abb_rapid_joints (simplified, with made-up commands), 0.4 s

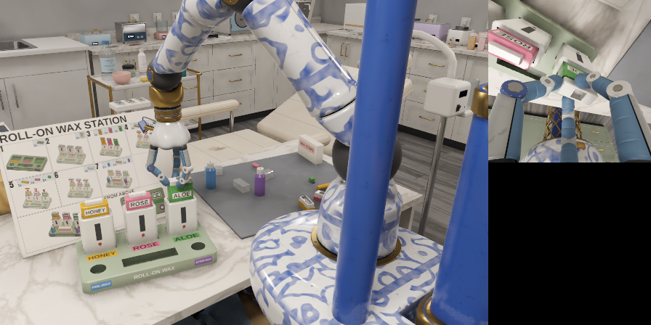R joints -44 33 -33 105 21 50 105, 487 142 171, -1 -2 -100, -23 -97 3, 22, tips 0 -19 145, 16 7 146, -19 8 146. Torso joints 584. Base. Camera -368 572 622, 74 -55 -39, -59 -81 1
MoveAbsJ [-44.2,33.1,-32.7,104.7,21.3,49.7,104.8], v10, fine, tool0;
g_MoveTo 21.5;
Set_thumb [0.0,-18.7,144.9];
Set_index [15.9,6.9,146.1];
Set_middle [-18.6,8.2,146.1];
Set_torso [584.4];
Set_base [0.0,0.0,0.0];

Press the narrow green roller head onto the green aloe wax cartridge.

MoveAbsJ [-44.2,33.1,-32.7,104.9,21.3,49.5,104.8], v10, fine, tool0;
g_MoveTo 27.5;
Set_thumb [0.0,-22.5,145.3];
Set_index [18.1,8.1,146.3];
Set_middle [-20.8,9.4,146.3];
